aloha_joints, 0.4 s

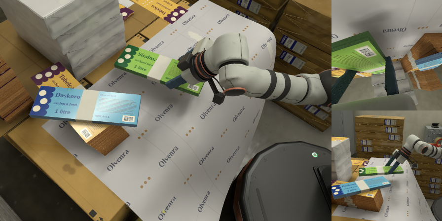R joints 6 5 104 -11 -79 29, 481 -300 576, 51 -27 -82, 48 88 1, 87. Torso joints 507. Camera 569 122 1137, -10 -51 -85, -99 10 5
[0.101, 0.093, 1.823, -0.193, -1.377, 0.499, 0.91, 0.507]

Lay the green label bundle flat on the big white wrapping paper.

[0.140, 0.017, 1.549, -0.414, -1.233, 0.796, 0.80, 0.507]
